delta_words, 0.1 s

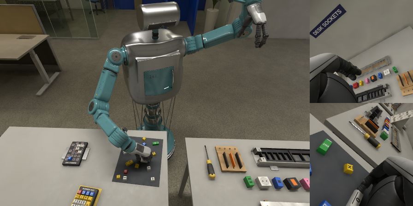R -53 800 429, 0 100 0, 99 0 -12, 17, tips 15 25 124, 15 70 125, 7 44 72. L 423 289 735, 0 100 0, -35 0 94, 96, tips 15 12 123, 21 -106 124, 4 -106 125. Base. Camera 819, 0 68 73, 100 0 0

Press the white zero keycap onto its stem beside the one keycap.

R up 2 tipaway 0 close 15t500510497i501489498m500500497 B500500500
